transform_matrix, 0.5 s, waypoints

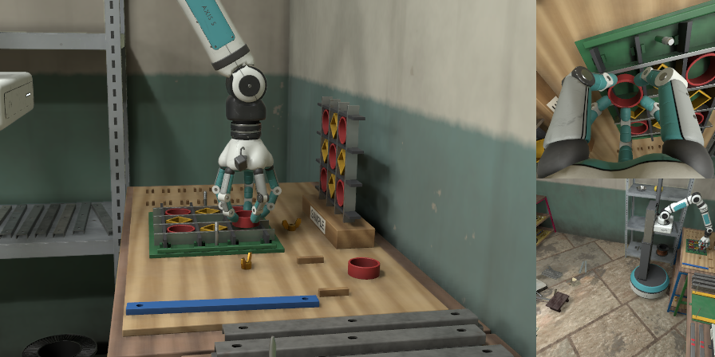R 585 15 70, 1 0 -100, -37 93 0, 49, tips 0 -33 146, 32 -10 145, 19 26 145, -18 25 145, -31 -10 145. Base. Camera 396 -1246 414, 18 96 -21, 98 -18 1
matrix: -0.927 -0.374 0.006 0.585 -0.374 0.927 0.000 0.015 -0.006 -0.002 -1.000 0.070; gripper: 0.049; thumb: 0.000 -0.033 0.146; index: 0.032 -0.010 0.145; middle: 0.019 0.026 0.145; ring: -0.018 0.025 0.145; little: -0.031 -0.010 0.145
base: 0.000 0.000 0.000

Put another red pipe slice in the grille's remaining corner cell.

matrix: -0.927 -0.374 0.007 0.585 -0.374 0.927 0.000 0.016 -0.006 -0.002 -1.000 0.057; gripper: 0.034; thumb: 0.000 -0.024 0.143; index: 0.020 -0.005 0.140; middle: 0.012 0.015 0.141; ring: -0.009 0.015 0.140; little: -0.019 -0.006 0.141
